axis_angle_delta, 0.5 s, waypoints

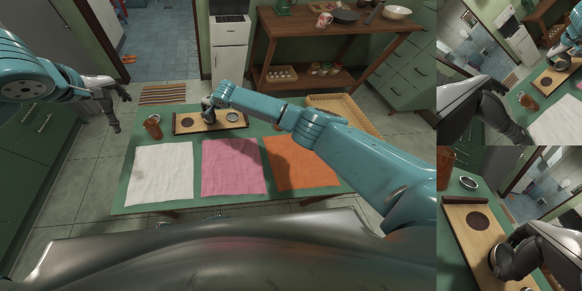R 606 -12 827, 0 0 -100, 92 40 0, 53, tips 16 11 124, 21 79 125, 4 79 126. L 451 235 1040, 0 0 -100, -100 0 0, 96, tips 15 12 123, 21 -106 124, 4 -106 125. Base. Camera 135 -7 1346, 51 -5 -86, -10 -100 0

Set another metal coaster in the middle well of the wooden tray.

right position: -0.1 0.0 -1.0; gripper: 3.9; thumb: 0.1 1.4 -0.2; index: -0.1 -0.9 -0.1; middle: 0.0 -0.5 -0.1
base: 0.0 0.0 0.0
